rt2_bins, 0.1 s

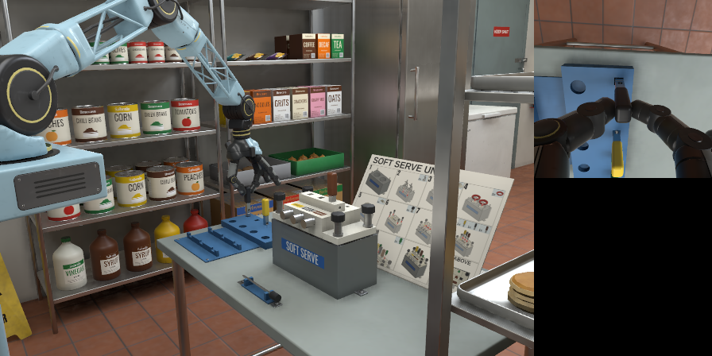R 857 253 120, 7 -1 -100, 98 -20 7, 12, tips 0 -19 175, 30 107 170, 0 16 177, -30 109 170. Base. Camera -203 -892 527, 69 68 -23, 70 -72 -3

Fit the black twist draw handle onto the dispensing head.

0 125 120 146 128 128 128 254 128 128 128 128 126 128 128 128 128 128 128 128 128 128 128
